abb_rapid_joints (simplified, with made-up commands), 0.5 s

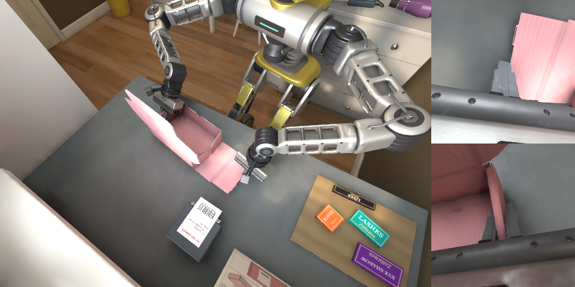R joints 75 44 -89 110 -138 71 -109, 523 -152 788, 59 3 -80, 5 -100 0, 9. L joints 94 55 -108 107 -100 65 -124, 467 231 777, 21 -7 -97, 0 -100 7, 0. Torso joints 290. Base. Camera 695 360 1459, -32 -38 -87, -70 71 -5
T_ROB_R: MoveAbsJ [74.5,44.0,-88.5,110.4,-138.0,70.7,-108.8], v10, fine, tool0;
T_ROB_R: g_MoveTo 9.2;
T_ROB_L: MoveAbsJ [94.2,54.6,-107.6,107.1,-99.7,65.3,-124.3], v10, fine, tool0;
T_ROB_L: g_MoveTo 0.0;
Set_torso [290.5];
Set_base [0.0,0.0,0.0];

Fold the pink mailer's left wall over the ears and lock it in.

T_ROB_R: MoveAbsJ [73.4,44.1,-89.2,110.3,-140.9,69.6,-107.6], v10, fine, tool0;
T_ROB_R: g_MoveTo 0.0;
T_ROB_L: MoveAbsJ [92.4,64.7,-108.8,121.2,-121.7,51.8,-105.1], v150, fine, tool0;
